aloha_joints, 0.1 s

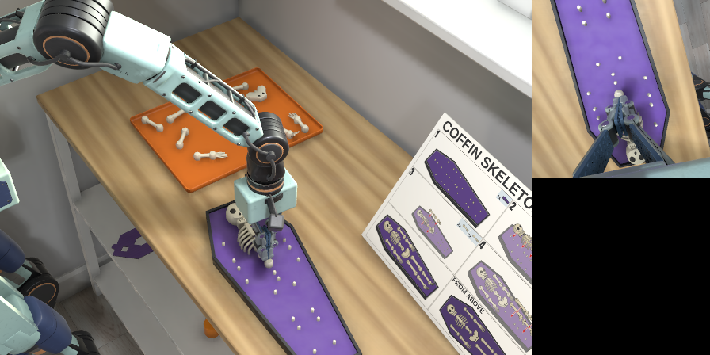R joints 56 54 20 87 -25 42 -107, 447 -372 854, 0 0 -100, -99 14 0, 0. Torso joints 410. Base. Camera -65 -1081 1930, 41 57 -71, 81 -58 1
[0.970, 0.947, 0.356, 1.527, -0.428, 0.742, -1.866, 0.00, 0.410, 0.000, 0.000, 0.000]

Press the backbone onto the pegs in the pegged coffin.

[0.966, 0.966, 0.350, 1.520, -0.433, 0.729, -1.862, 0.00, 0.410, 0.000, 0.000, 0.000]
